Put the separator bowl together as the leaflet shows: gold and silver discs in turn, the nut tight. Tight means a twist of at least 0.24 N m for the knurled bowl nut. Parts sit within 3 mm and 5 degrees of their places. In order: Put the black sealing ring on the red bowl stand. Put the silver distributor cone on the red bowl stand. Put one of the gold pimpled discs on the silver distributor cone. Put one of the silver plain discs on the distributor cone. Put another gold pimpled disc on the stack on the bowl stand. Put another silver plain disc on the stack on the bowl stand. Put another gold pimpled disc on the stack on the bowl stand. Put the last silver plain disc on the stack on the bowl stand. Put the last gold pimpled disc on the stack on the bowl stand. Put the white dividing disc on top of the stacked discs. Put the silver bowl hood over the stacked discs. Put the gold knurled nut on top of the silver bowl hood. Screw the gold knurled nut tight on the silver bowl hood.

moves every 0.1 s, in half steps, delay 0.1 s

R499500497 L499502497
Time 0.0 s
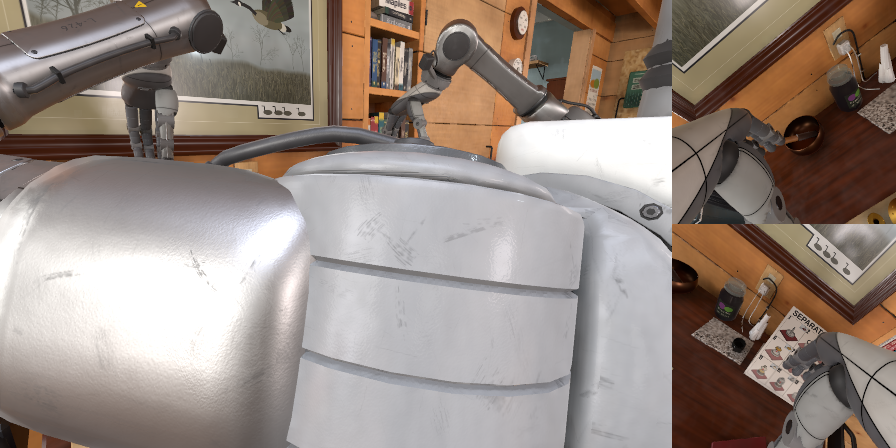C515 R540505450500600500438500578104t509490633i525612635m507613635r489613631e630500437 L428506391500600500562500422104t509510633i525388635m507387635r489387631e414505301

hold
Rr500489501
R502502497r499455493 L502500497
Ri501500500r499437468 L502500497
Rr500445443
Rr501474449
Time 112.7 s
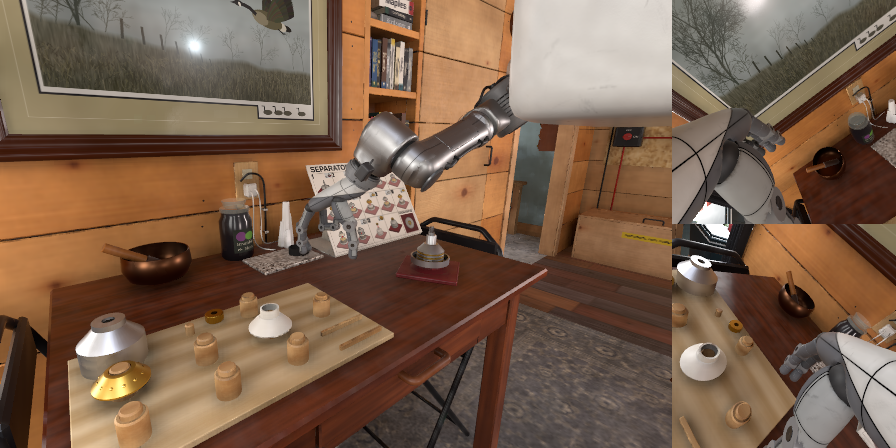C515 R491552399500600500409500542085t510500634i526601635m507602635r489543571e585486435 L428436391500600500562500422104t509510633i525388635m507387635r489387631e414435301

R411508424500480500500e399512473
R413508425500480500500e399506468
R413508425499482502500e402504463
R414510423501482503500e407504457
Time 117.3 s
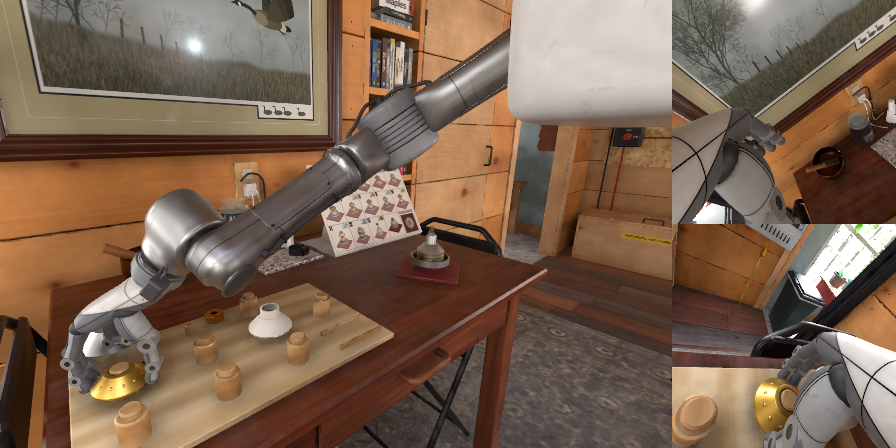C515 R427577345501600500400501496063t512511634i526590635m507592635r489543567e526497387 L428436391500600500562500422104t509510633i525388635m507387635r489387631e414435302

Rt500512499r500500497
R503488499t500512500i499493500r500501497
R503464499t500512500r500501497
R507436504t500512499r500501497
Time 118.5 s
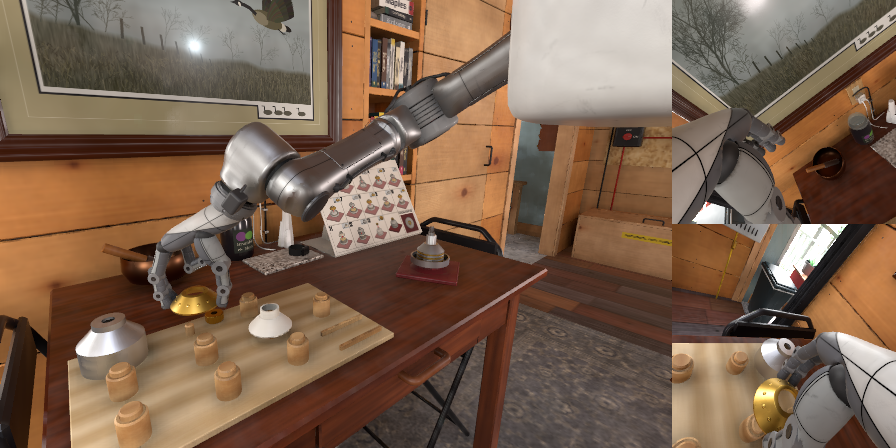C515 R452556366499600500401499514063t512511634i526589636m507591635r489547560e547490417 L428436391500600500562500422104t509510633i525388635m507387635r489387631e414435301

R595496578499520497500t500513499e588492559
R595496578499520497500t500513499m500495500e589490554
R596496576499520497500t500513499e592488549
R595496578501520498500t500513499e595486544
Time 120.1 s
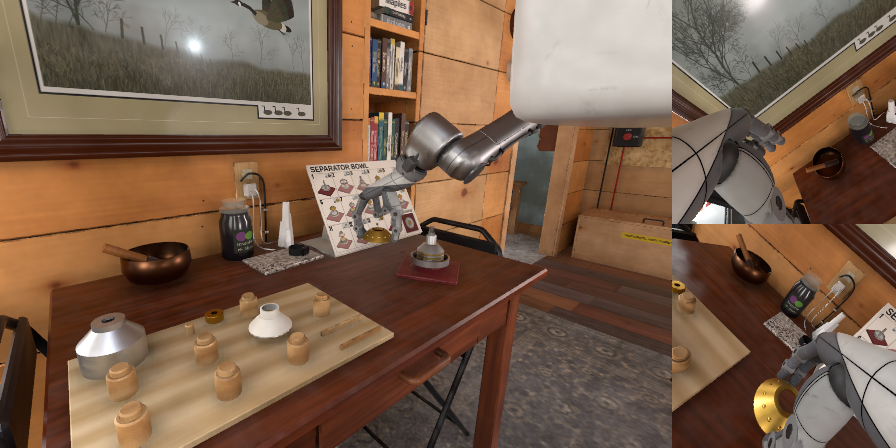C515 R527550429500600500423500564063t512511634i526589636m507591635r489547560e628472436 L428436391500600500562500422104t509510633i525388635m507387635r489387631e414435301

R593494574501520498500t500513499e575442484
R592494576501520498500t500513499
R592494576500520500500t500513499
R589498572500518500500t500513499
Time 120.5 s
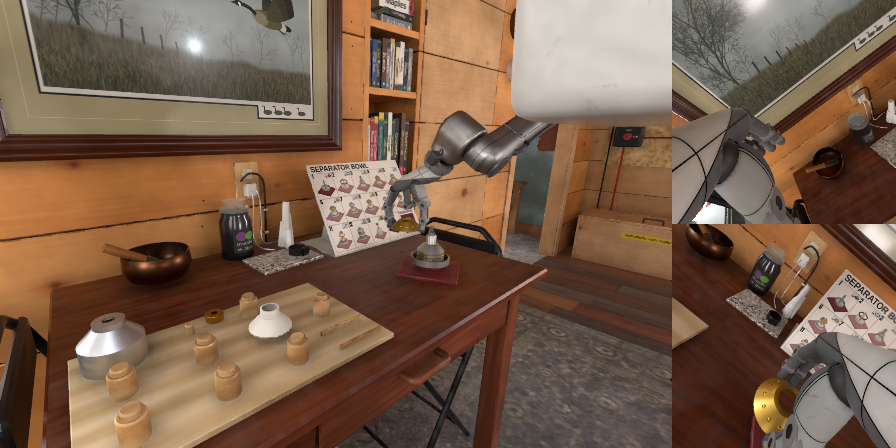C515 R546549445500600500433500574063t512511634i526589636m507591635r489547560e644462431 L428436391500600500562500422104t509510633i525388635m507387635r489387631e414435301

R586500570501516498500t500513499
R572504558501514498500t500513499
R551508542500512500500t500513499
R530510524502508501500t500513499e508490495
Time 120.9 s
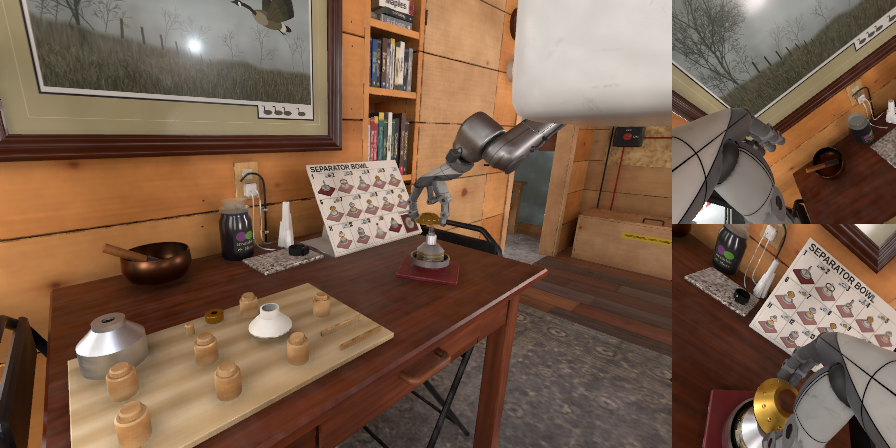C515 R561549457500600499441501581063t512511634i526589636m507591635r489547560e653456427 L428436391500600500562500422104t509510633i525388635m507387635r489387631e414435301

R512508508t500513499
R503502499501502498500t500513499
Rt500513499
Rt500513499
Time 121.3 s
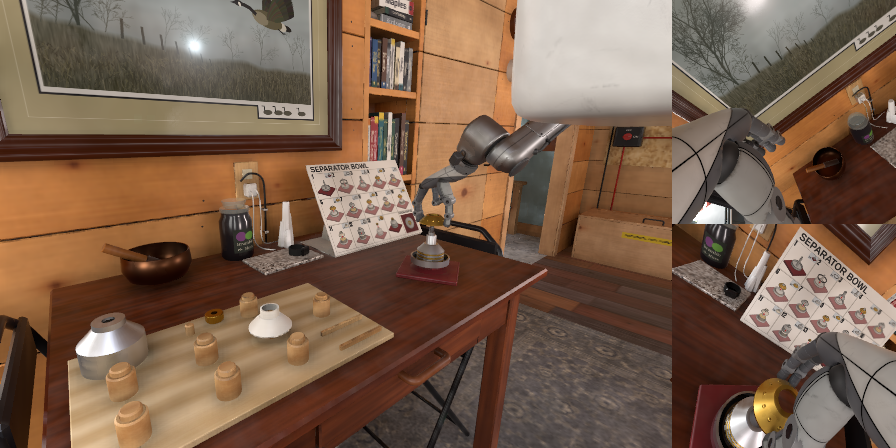C515 R562550459501600500443501582063t512511634i526589636m507591635r489547560e653455427 L428436391500600500562500422104t509510633i525388635m507387635r489387631e414435301

Rt500513499
Rt500513499
Rt500513499
R496502495t500513499
Rt500513499
R499500494t500513499
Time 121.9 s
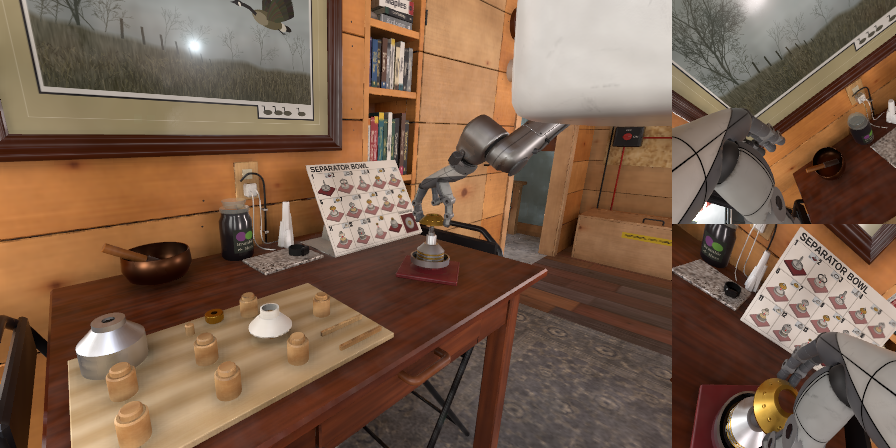C515 R562550458501600500443501582063t512511634i526589636m507591635r489547560e652455427 L428436391500600500562500422104t509510633i525388635m507387635r489387631e414435301

Rt500513499
Rt500513499
R499502497t500513499
R498520499498500503500t500513499
R500544500494500506500t500513499m500495500
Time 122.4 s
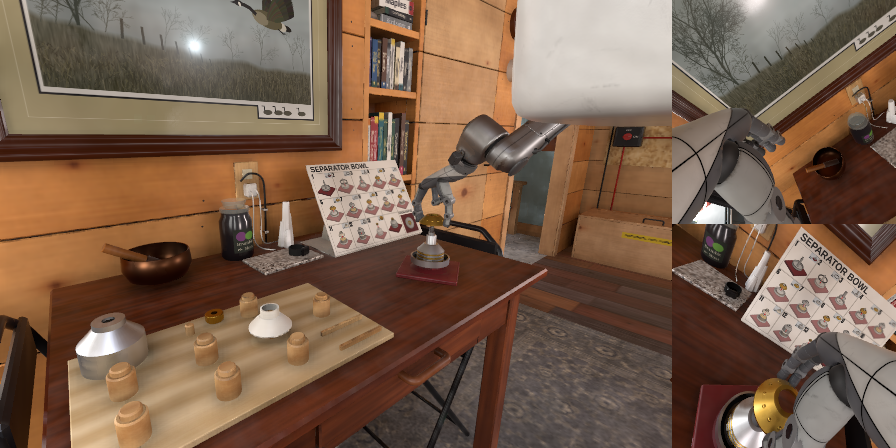C515 R562550458500600500443500582063t512511634i526589636m507591635r489547560e652456427 L428436391500600500562500422104t509510633i525388635m507387635r489387631e414435301

R500558500t500513499
R500556500t500513499
R499546497t500513499
R500534496500500500500t500513499
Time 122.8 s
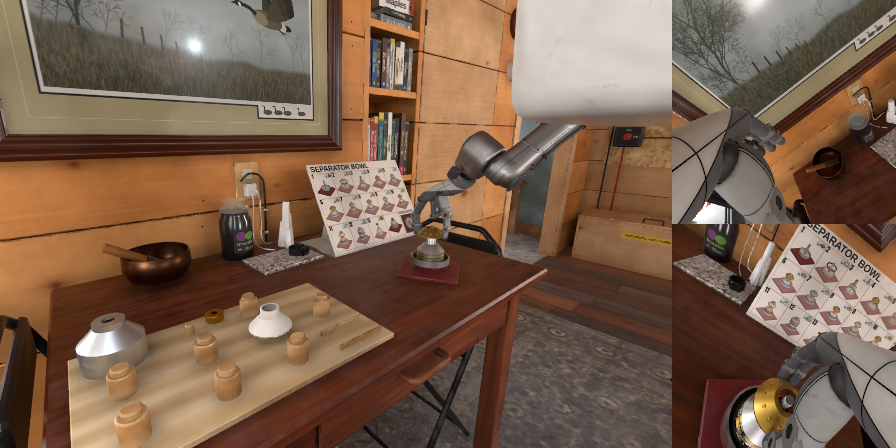C515 R562561459498600497442502582063t512511634i526589636m507592636r489547560e651464427 L428436391500600500562500422104t509510633i525388635m507387635r489387631e414435301

R502528497t500513499
R499528497t500513499
R499522497t500513499e490508505
Rt500513499
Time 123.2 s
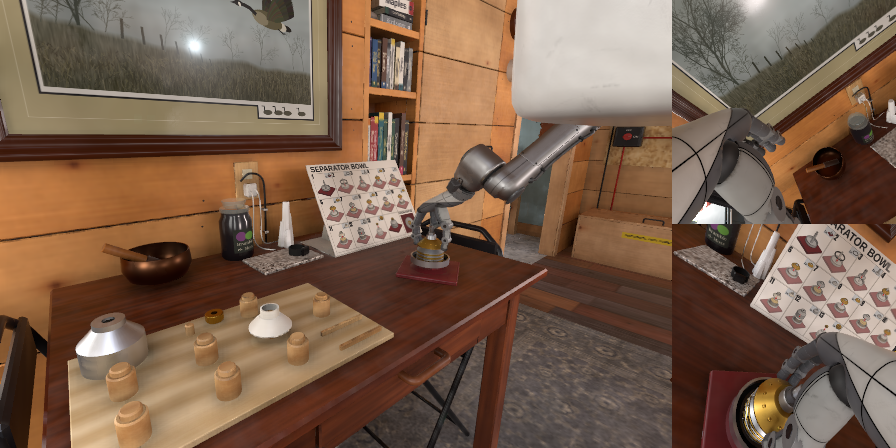C515 R562567458498600496442502582063t512511634i526589636m507592636r489547560e650468427 L428436391500600500562500422104t509510633i525388635m507387635r489387631e414435301

Rt500513499
Rt500513499
Rt500511499i499495499m500495499
Rt500504500i500498500m500498500
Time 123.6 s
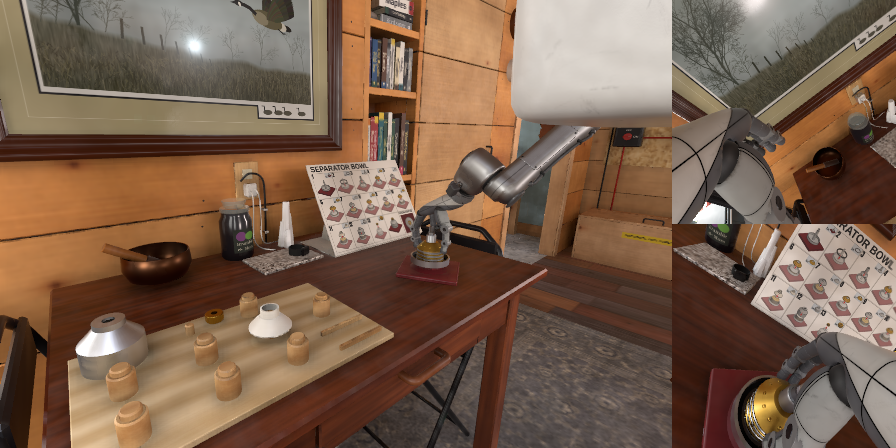C515 R562568458498600497442502582063t512511634i526589636m507592636r489547560e650468427 L428436391500600500562500422104t509510633i525388635m507387635r489387631e414435301

R500498500t500499500i500501500m500501500
hold
R499498497t500499500i500501500m500501500
Ri500501500m500501500
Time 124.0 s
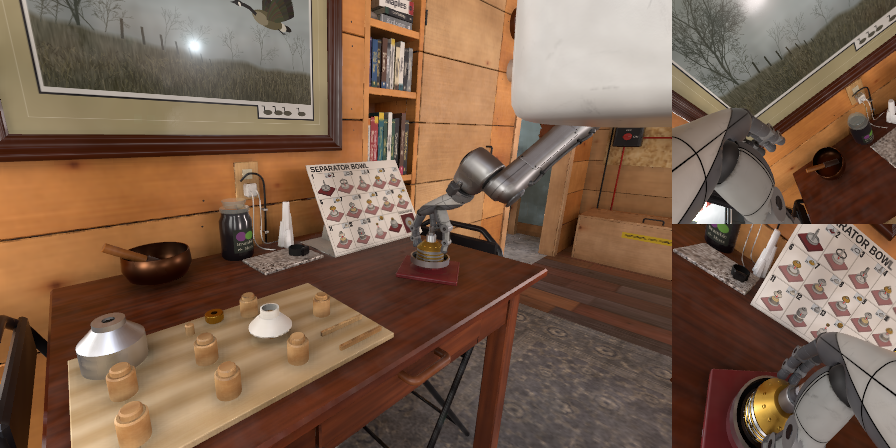C515 R562568459498600496442502582066t512509634i526591636m507593636r489547560e650468427 L428436391500600500562500422104t509510633i525388635m507387635r489387631e414435301

Rt500498500i500503500m500503500
Rt499496500i500506500m500505500r500499502
Rm500503500r500498505
R501498498t500501500i499499500m500499500r500496511
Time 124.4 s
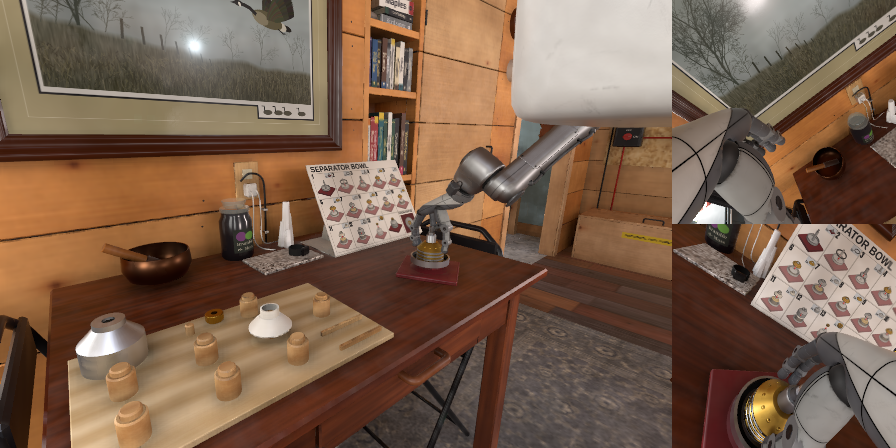C515 R562567458498600497442502582073t511507634i526595636m507596636r489547561e650468427 L428436391500600500562500422104t509510633i525388635m507387635r489387631e414435301

R501478498t501506500i499493500m500494500
R499454497t502510500i500489500m500490499r500499506
R494424494t502510500i500495500m500489499
R487406487t501503500i500496500m500495500
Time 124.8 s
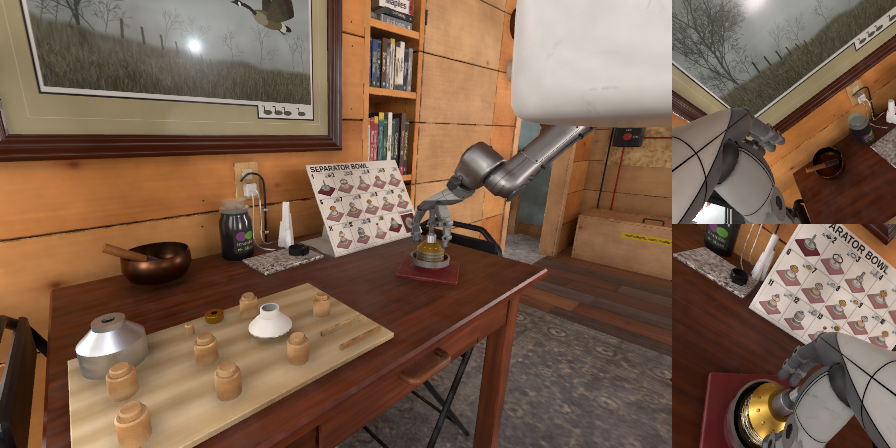C515 R562561458498600497442502582059t512513634i526588636m507589635r489543571e651461427 L428436391500600500562500422104t509510633i525388635m507387635r489387631e414435301

R466418468500496500500t500503500i500497500m500496500
R439446444500490500500t500501500i500498500m500499500
R419480429501488498500t500499500e451518528
R411502424501488498500t500499500i500499500e436536533
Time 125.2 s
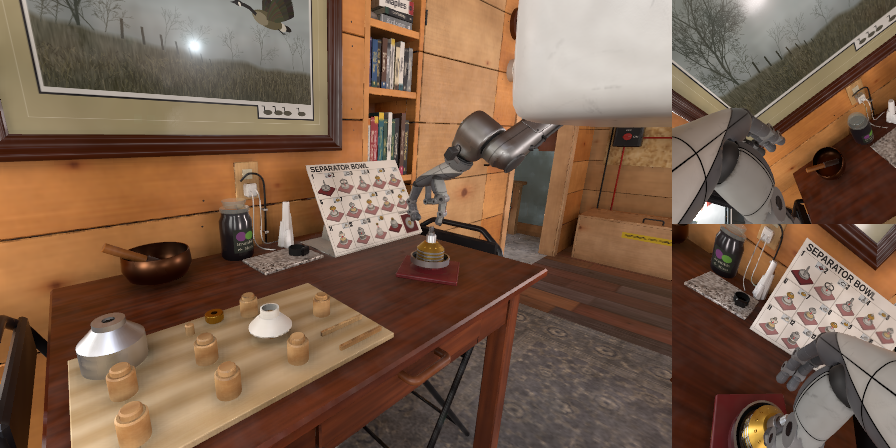C515 R553547451498600497439501579051t513517634i526585636m507584635r489543571e648458430 L428436391500600500562500422104t509510633i525388635m507387635r489387631e414435301

R409512423501488498500t500504500i500497500m500498500r500500499e427548532
R410514421500488500500t500501500i500499500m500499500r500500501e423556527
R411514419500488500500t500501500m499500500r500500501e418556524
R413516421500488500500m500501500r500500501e412556519
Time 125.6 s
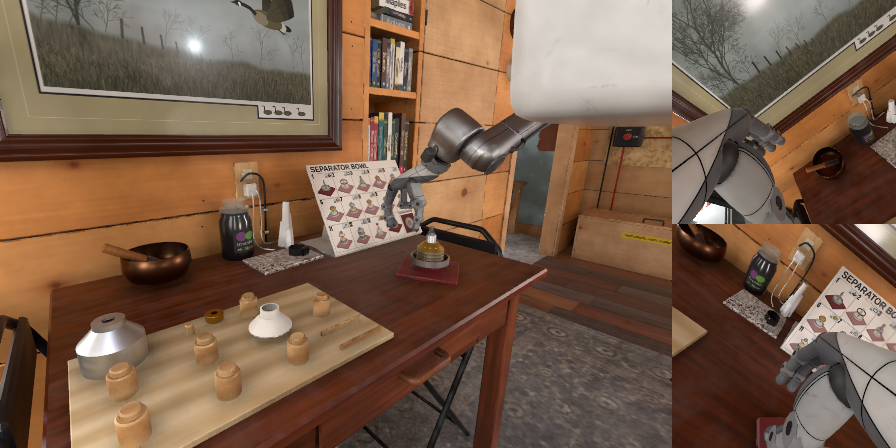C515 R535549436499600497433501574049t513518634i526583636m507583635r489543571e633469435 L428436391500600500562500422104t509510633i525388635m507387635r489387631e414435301

R410514421503488499500e404552517
R412514422503488499500e403550511
R412514422502488501500e398548503
R412516422500488500500e397546498
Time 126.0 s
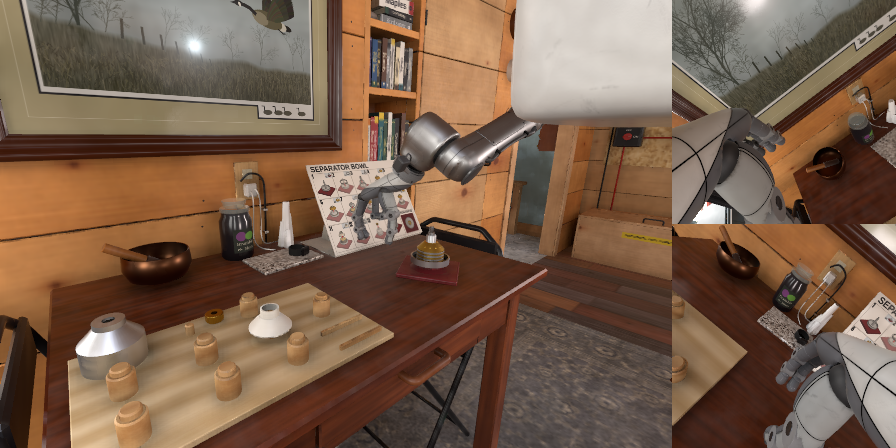C515 R517551420500600498427501568050t513518634i526584636m507584635r489543572e613481437 L428436391500600500562500422104t509510633i525388635m507387635r489387631e414435301

R412514422500488500500e393542493
R412512422502488501500e392536487
R412514422502488501500e391532480
R412514422500488500500e393528474
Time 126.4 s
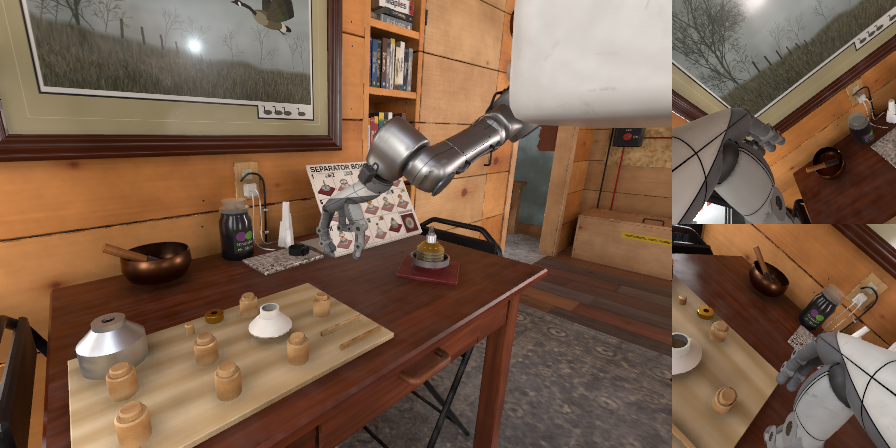C515 R499554404500600499422500562050t513518634i526584636m507584635r489543572e591489434 L428436391500600500562500422104t509510633i525388635m507387635r489387631e414435301

R412516422500488500500e394526470
R414516423502488501500e398524463
R421520428502490501500e407522459
R430526436502490501500e420520458
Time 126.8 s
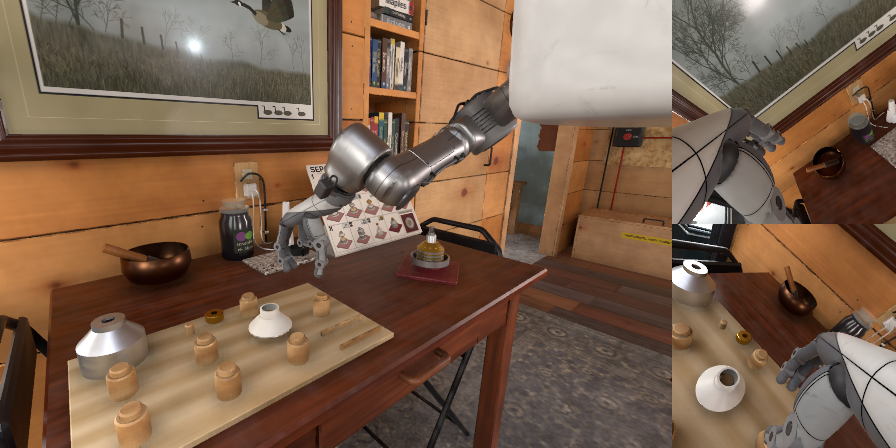C515 R480557389501600500417501555050t513518634i526584636m507584635r489543572e570495427 L428436391500600500562500422104t509510633i525388635m507387635r489387631e414435301

R451534454502492501500e448520467
R475536477e474518478
R494528491499498502500
hold
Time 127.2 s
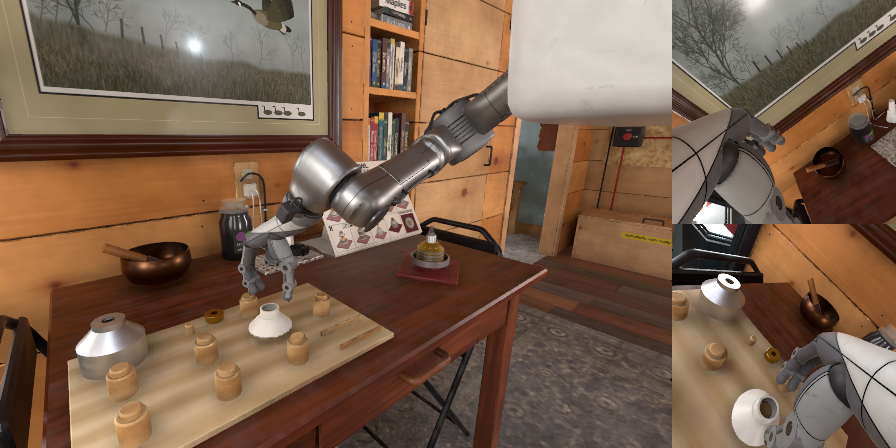C515 R471564381501600501414501551050t513518634i526584636m507584635r489543572e563499421 L428436390500600500562500422104t509510633i525388635m507387635r489387631e414435301

hold
hold
hold
hold
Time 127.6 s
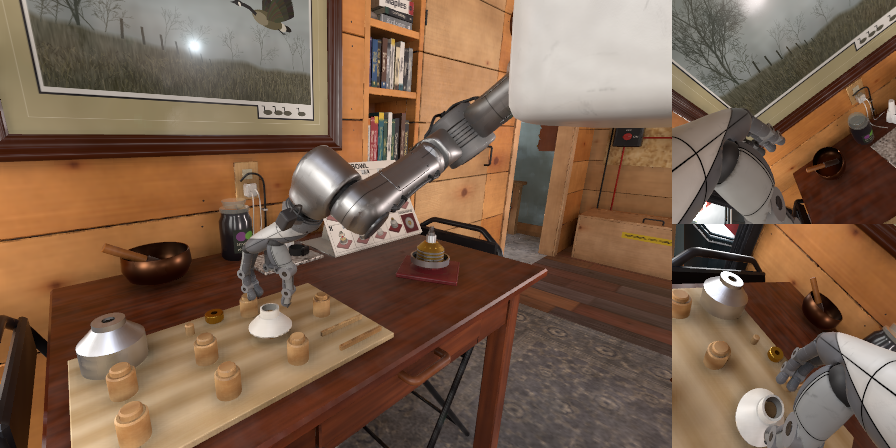C515 R471565381500600500414500551050t513518634i526584636m507584635r489543572e563499421 L428436391500600500562500422104t509510633i525388635m507387635r489387631e414435301

R503500502
R505500503
hold
hold
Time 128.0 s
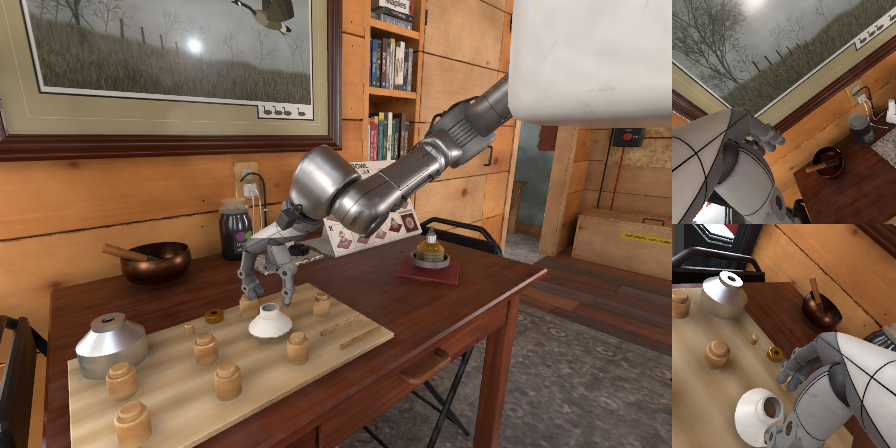C515 R471564381500600500414500551050t513518634i526584636m507584635r489543572e563499421 L428436391500600500562500422104t509510633i525388635m507387635r489387631e414435301

hold
R500516500t501503500i500497500m500497500
R497530501t501505500i500495500m500495500
R498534499
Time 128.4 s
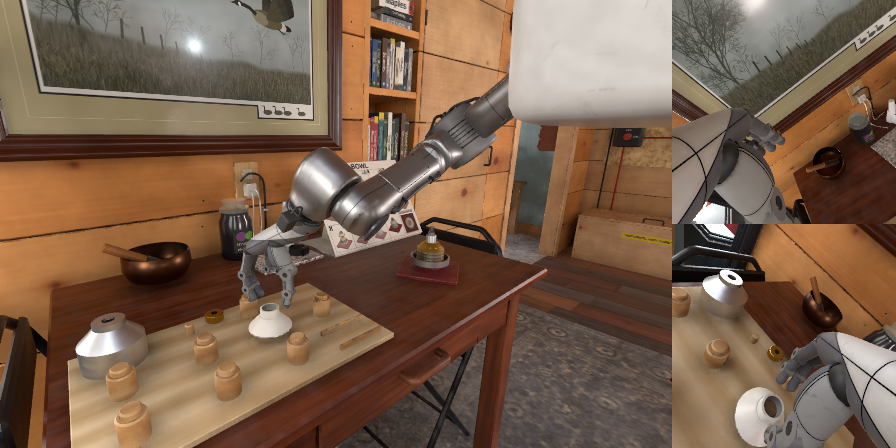C515 R471567381501600500414501551045t514520634i526581636m507581635r489543572e563501420 L428436391500600500562500422104t509510633i525388635m507387635r489387631e414435301

R500528500t500505500m500498500r500500499
R503516499t500501500m500499500
hold
hold
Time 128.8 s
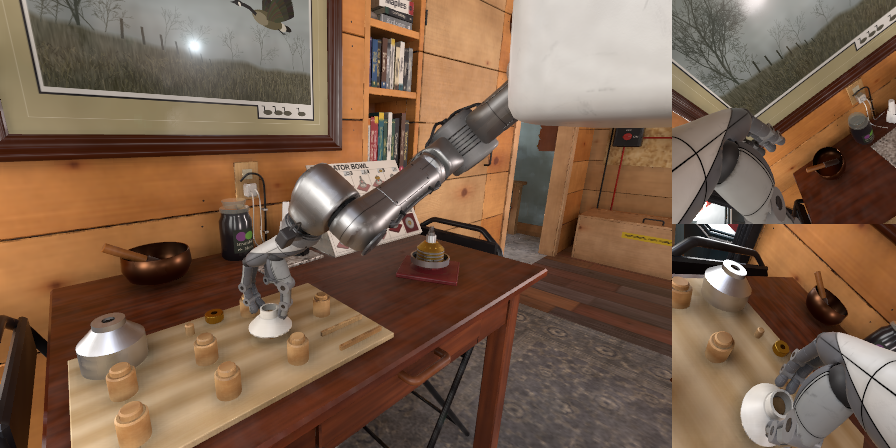C515 R471571381500600500414500551040t514523634i526579636m507579635r489543571e564503419 L428436391500600500562500422104t509510633i525388635m507387635r489387631e414435301

hold
Rt501503500i500496500m500497500
Rt501507500i500492500m500493500
Rt502510500i500490500m500490500
Rt502510500i500494500m500493500
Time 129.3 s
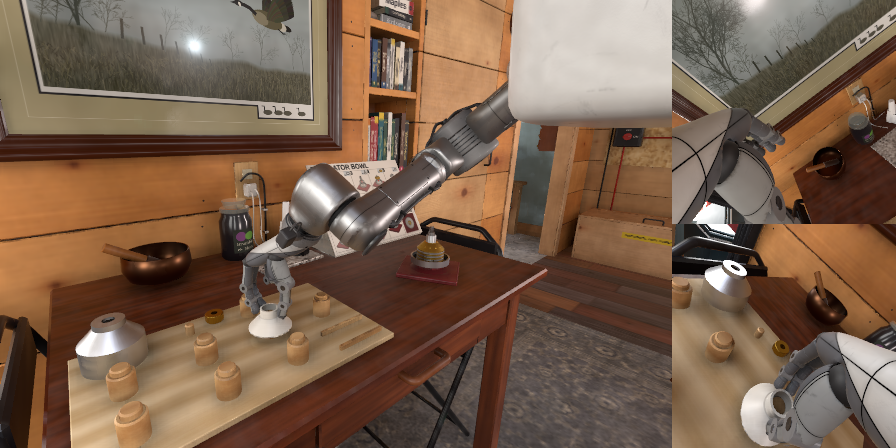C515 R471571381500600500414500551028t515528634i526572636m507573635r489543571e564503419 L428436391500600500562500422104t509510633i525388635m507387635r489387631e414435301

Rt500499500m499500500
Rt500506498i499497499m500497499
Rt501513496i499494498m500494497r500500497
Rt502519495i499492498m500492497
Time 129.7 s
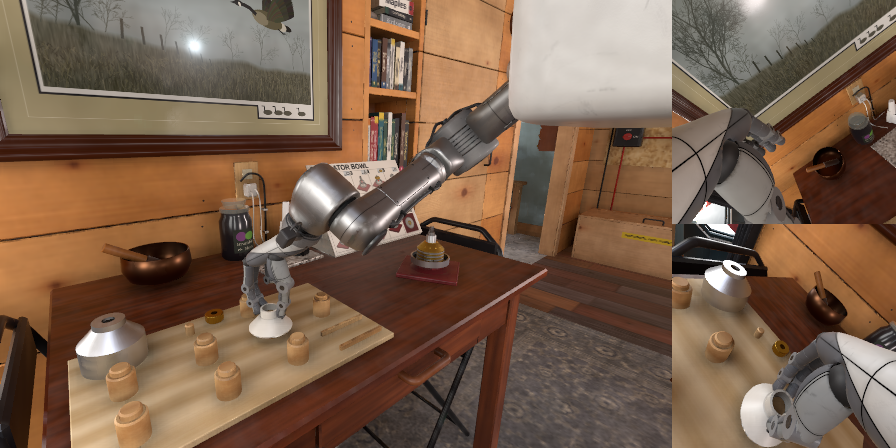C515 R471571381500600500414500551026t515529634i526570636m507572635r489543570e564503419 L428436391500600500562500422104t509510633i525388635m507387635r489387631e414435301

Rt501517495i499492497r500500497
R503502499t501517496i499491498m499491497r500500497
Rt501517496r500500497
Rt501517496r500500497
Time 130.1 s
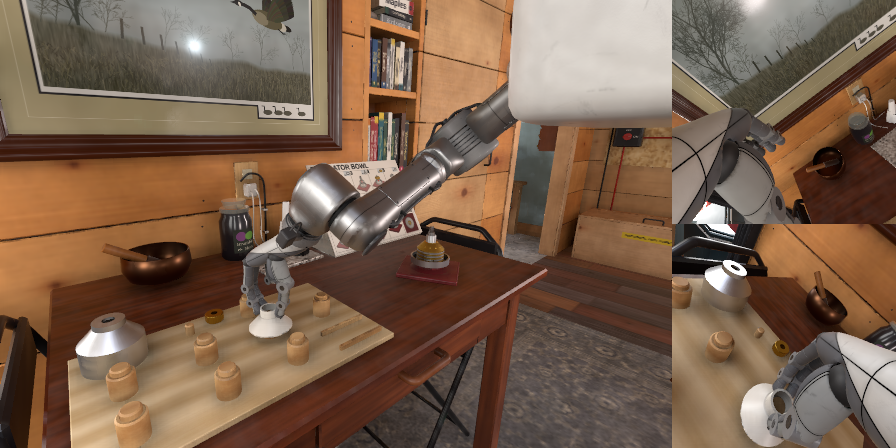C515 R471571381500600500414500551025t515530634i526570636m506572635r489544566e564503419 L428436391500600500562500422104t509510633i525388635m507387635r489387631e414435301

Rt501517495i498491497r500501497
R502488501t501517495r500501497
R502466501t501517495r500501497e493474515
R507440504t501517495e494460525
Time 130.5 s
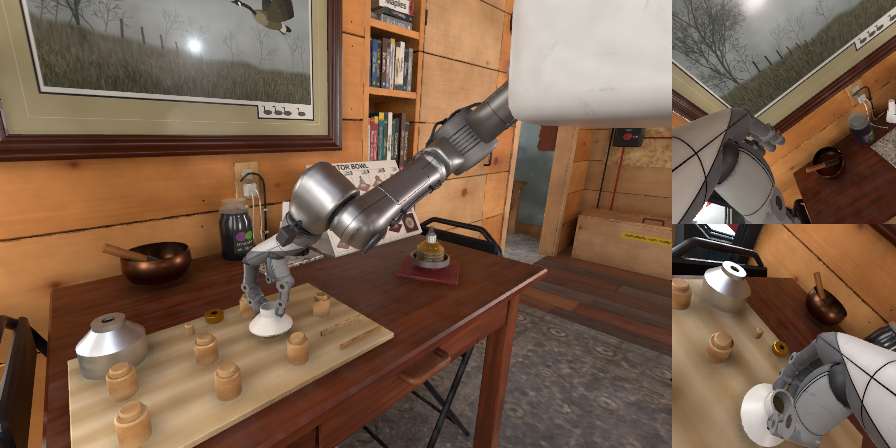C515 R471568381500600500414500551025t515530634i525570635m506572635r489545562e564501420 L428436391500600500562500422104t509510633i525388635m507387635r489387631e414435301

R515424510500502500500t501517496r500501498e503452533
R535428527500506500500t501517496e525456540
R563446550500510500500t501517496r500502499e556460546
R583466567500510500500t501517495e583466548
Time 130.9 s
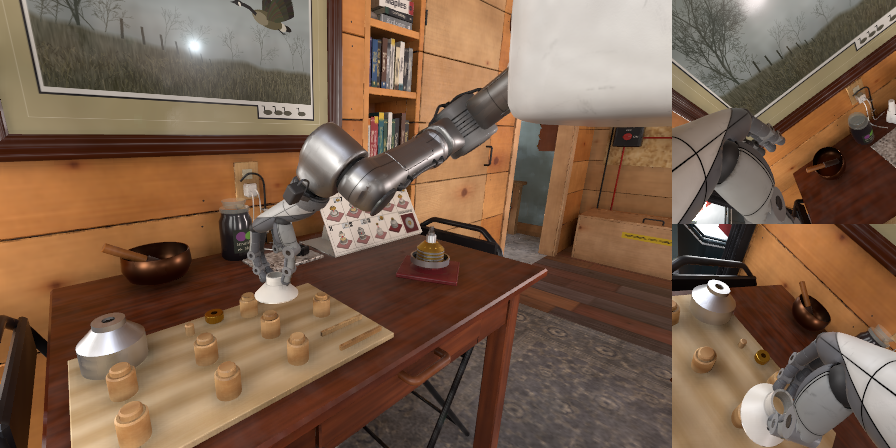C515 R477554387500600500416500554025t515529634i525570635m506572635r489546561e569494427 L428436390500600500562500422104t509510633i525388635m507387635r489387631e414435301

R590478574498510499500t501517495e595466544
R592484576499510497500t501517495e599466538
R592484576501512498500t500517495e601462532
R591486573500512500500t500517495e601458527
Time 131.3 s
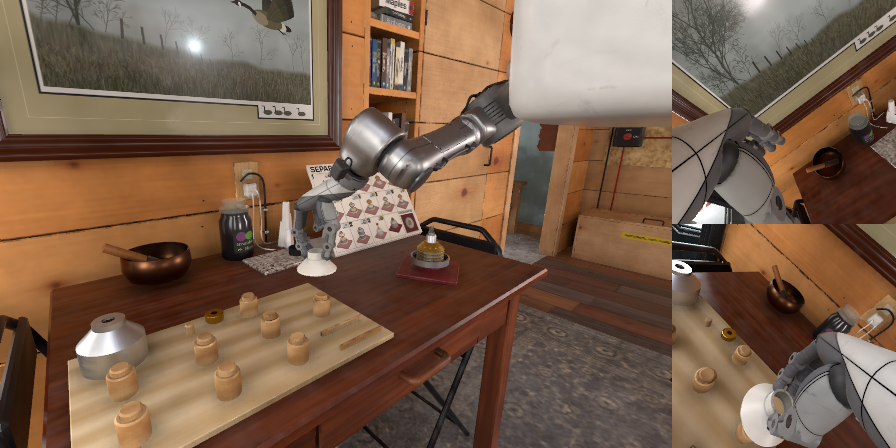C515 R495550402500600500420500560025t515530634i525570635m506572635r489547560e590487435 L428436391500600500562500422104t509510633i525388635m507387635r489387631e414435301

R589486572500512500500t500517495e602454523
R589484572500512500500t500517495e602452515
R590484574501512498500t500517495e603448509
R590486574501512498500t500517496e602444504
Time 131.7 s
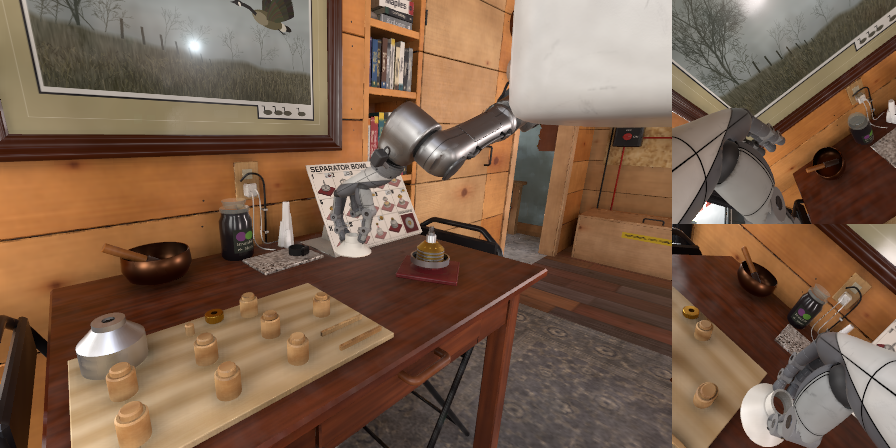C515 R513546417500600500426500567025t515530634i525570635m506572635r489547560e611479438 L428436391500600500562500422104t509510633i525388635m507387635r489387631e414435301

R588484573501512498500t500517496e596440498
R589484572500512500500t500517496e594438491
R588484571500510500500t500517495e590434486
R589486572500512500500t500517495
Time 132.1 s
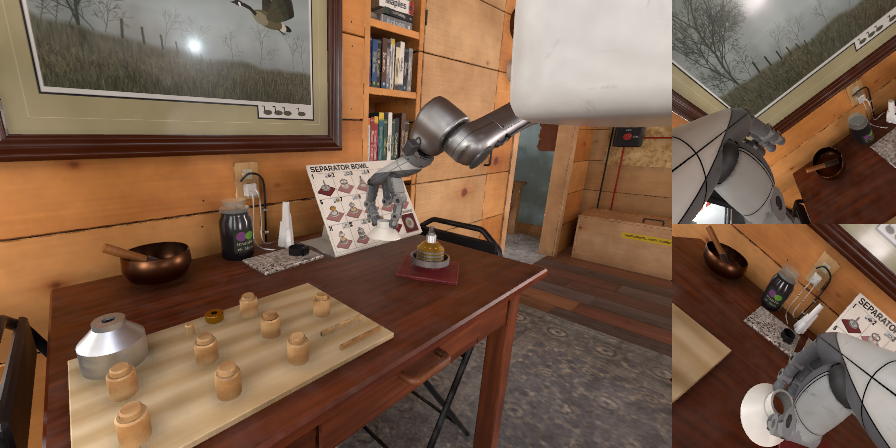C515 R531543432500600500431500572025t515529634i525570635m506572635r489547560e632467436 L428436391500600500562500422104t509510633i525388635m507387635r489387631e414435301

R588484573500512500500t500517495
R588486573500512500500t499517495
R588490573501512498500t499517495
R586496570501512498500t499517495
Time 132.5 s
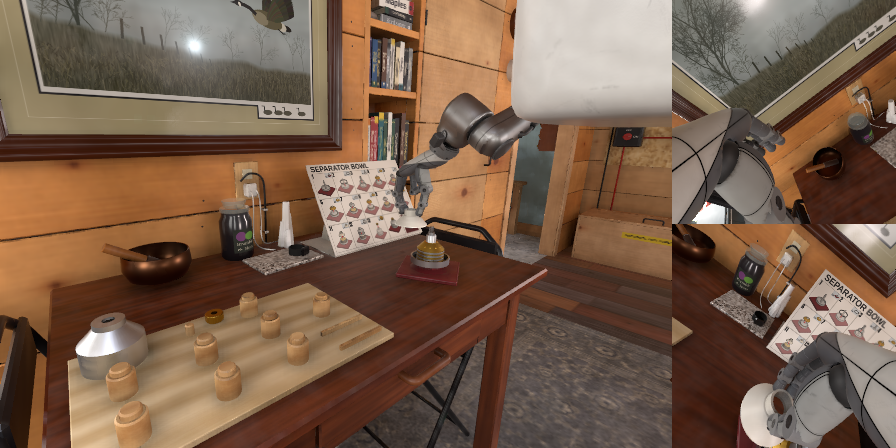C515 R549540448500600500437500578025t515529634i525570635m506572635r489547560e648455430 L428436391500600500562500422104t509510633i525388635m507387635r489387631e414435301

R580504564500510500500t499517495e544454476
R561514549500508500500t499517495
R538526529t499517495
R515528510t499517495
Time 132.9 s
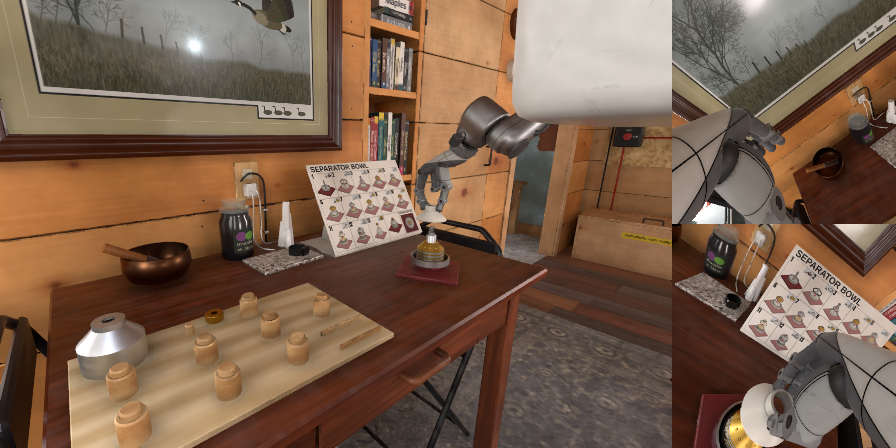C515 R562542458500600499442501581025t515529634i525570635m506572635r489547560e654450426 L428436391500600500562500422104t509510633i525388635m507387635r489387631e414435301

R503516502t499517495
Rt499517495
Rt499517496
Rt498517496m501491497
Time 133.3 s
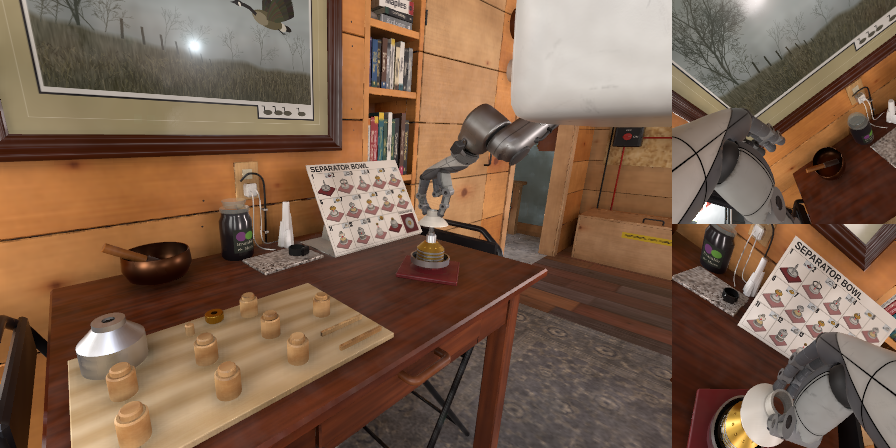C515 R563544459500600500442500581025t515529634i525570635m506572635r489547560e654451426 L428436391500600500562500422104t509510633i525388635m507387635r489387631e414435301

Rt498517495
Rt498517495i499492498
R497500493t498517495
Rt498517495
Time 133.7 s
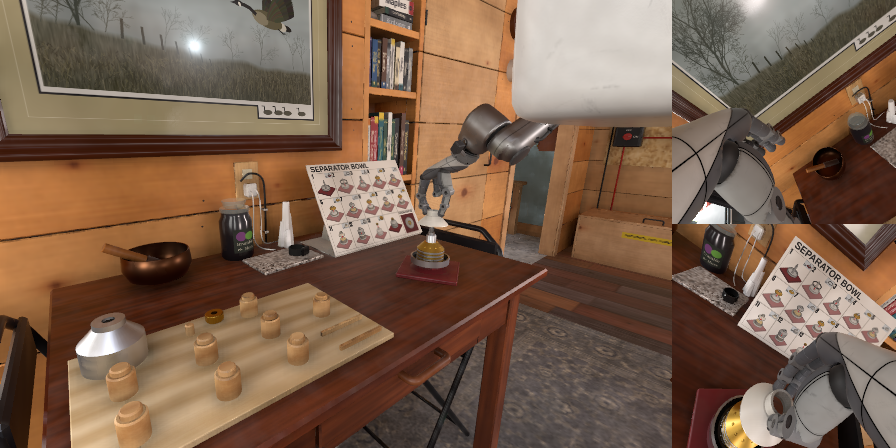C515 R563544459500600500442500581025t515529634i526570635m508572636r489547560e654451426 L428436391500600500562500422104t509510633i525388635m507387635r489387631e414435301

Rt498517495
Rt498517495m499491496
Rt498517495
R499504497t498517495
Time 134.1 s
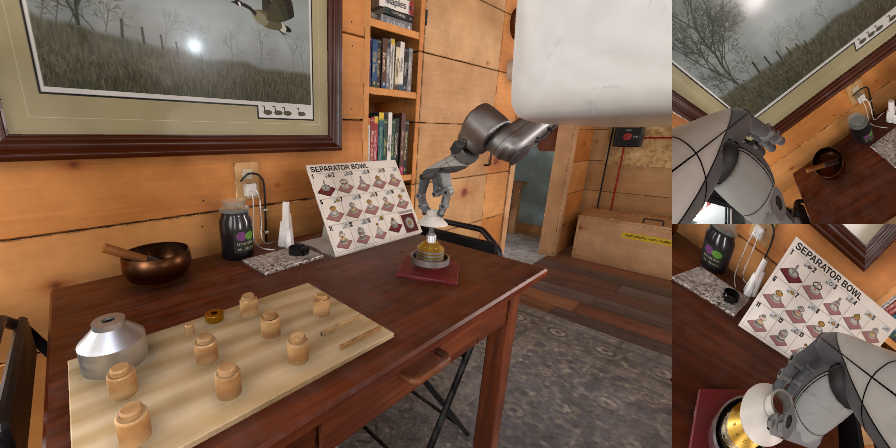C515 R562544458500600500442500581025t515530634i526570635m507572635r489547560e654451426 L428436391500600500562500422104t509510633i525388635m507387635r489387631e414435301

R499526497504500498500t498517495
R499548497508500498500t498517495
R499558497t498517495
R501554498503502499500t498517495
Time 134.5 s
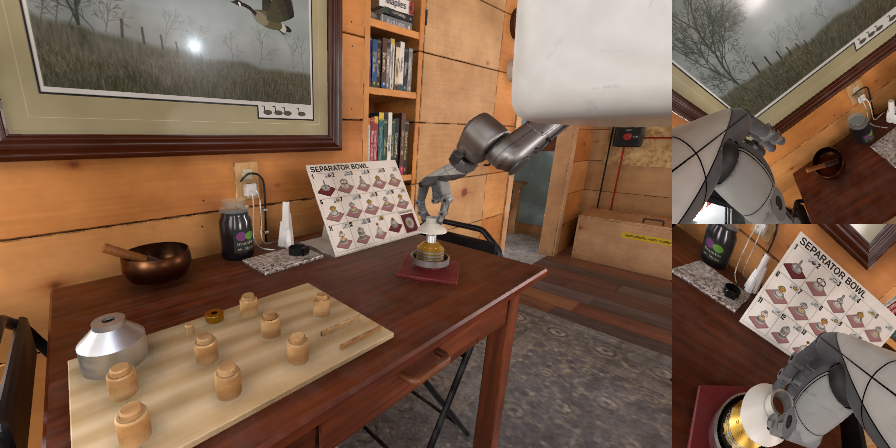C515 R562552458501600503442498581025t515530634i526570635m507572635r489547560e653458427 L428436391500600500562500422104t509510633i525388635m507387635r489387631e414435301

R501540498t498517495
R499530497t498517495
R499524497t498517495e490510505
R499522497t498517495
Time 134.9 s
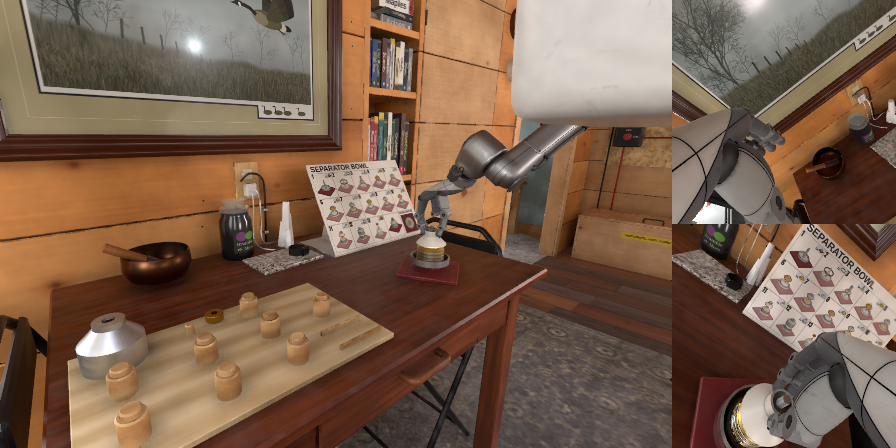C515 R562559459501600503443498582025t515530634i526570635m507572635r489547560e651463427 L428436391500600500562500422104t509510633i525388635m507387635r489387631e414435301

R499514497t498517495
Rt498517495
Rt498517495
R501500498t498517495
Rt498517495
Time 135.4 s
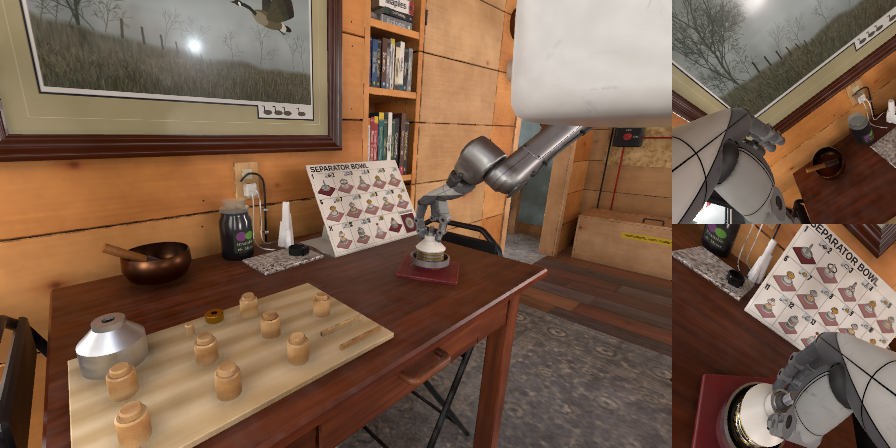C515 R562561459501600503443498582025t515530634i526570635m507572635r489547560e651464427 L428436391500600500562500422104t509510633i525388635m507387635r489387631e414435301

Rt498517495
Rt498517495
Rt499508498i499496499m500495498
Rt500500501i500499500m500499500
R499498497t500499500i500501500m500501500
Ri500501500
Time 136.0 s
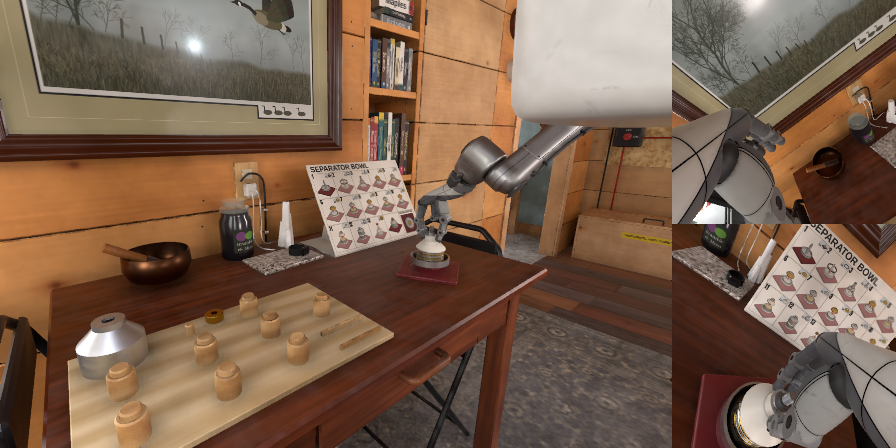C515 R562561459501600503443498582028t515527635i526571636m507572636r489547560e651464427 L428436391500600500562500422104t509510633i525388635m507387635r489387631e414435301

R501498498t500500499i500502500m500502500
Rm500502500
Rt499496500i500505500m500505500
R499500497t499495500i500507500m500505500r500498505
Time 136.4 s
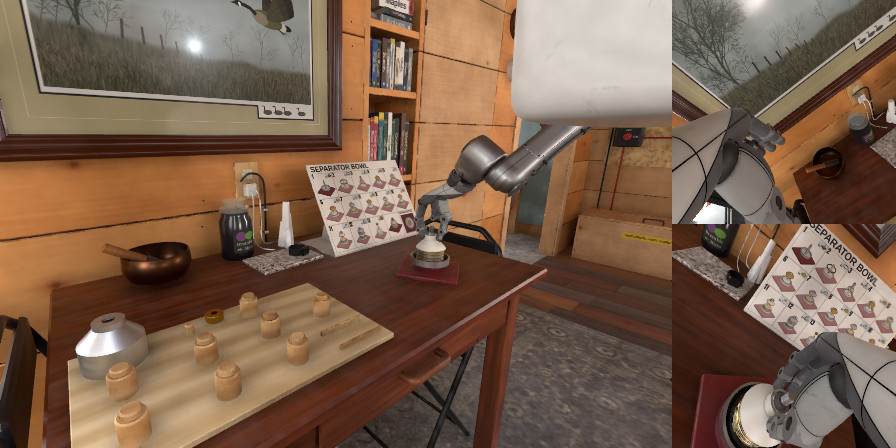C515 R562560459501600503443498582031t515527634i526573636m507575636r489547560e651464427 L428436391500600500562500422104t509510633i525388635m507387635r489387631e414435301

Ri500505500
Rt500498500r500499506
R499488497t500499500i500501500m500501500r500499506
R499464497t499496500i500505500m500504500r500499505
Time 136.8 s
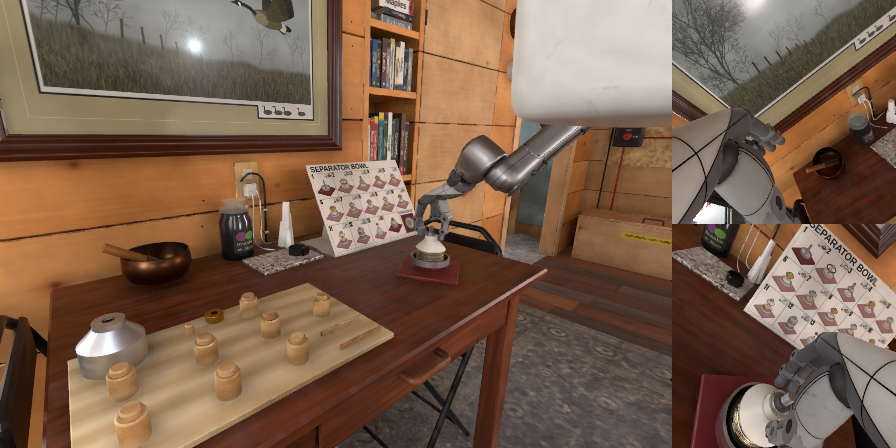C515 R562560459501600503443498582040t514522634i526578636m507579636r489545567e651463427 L428436391500600500562500422104t509510633i525388635m507387635r489387631e414435301

R491440492500498500500t499493500i500508500m500508500r500499504
R474428481500496500500t499491500i500509500m500509500
R449438465500494500500
R425466450500494500500e454504527
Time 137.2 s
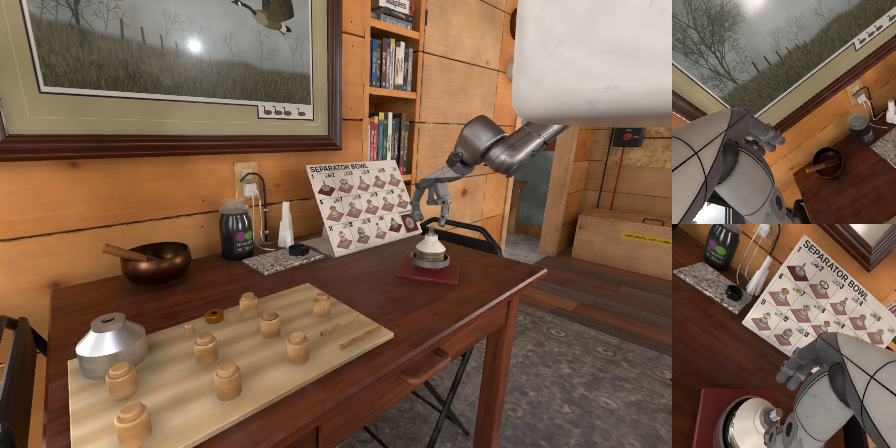C515 R557547455501600503441498581057t513514634i526588636m507588636r489544571e651457428 L428436391500600500562500422104t509510633i525388635m507387635r489387631e414435301

R409492439498492499500
R403504436498490499500
R405506437500490500500
R403506436500492500500
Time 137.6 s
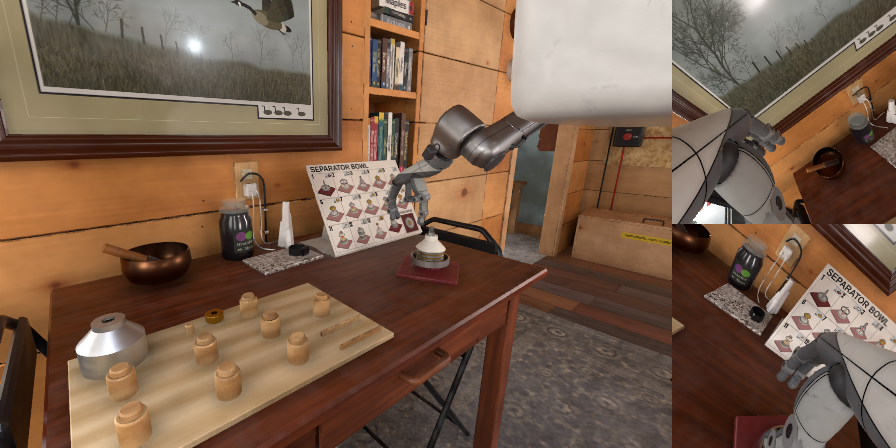C515 R538546443501600503436499577059t512513634i526588636m507589636r489544571e637465434 L428436391500600500562500422104t509510633i525388635m507387635r489387631e414435301

R405506434500492500500e406544525
R405506437500490500500e401536522
R405506437500490500500e399536516
R405506437500490500500e399538509
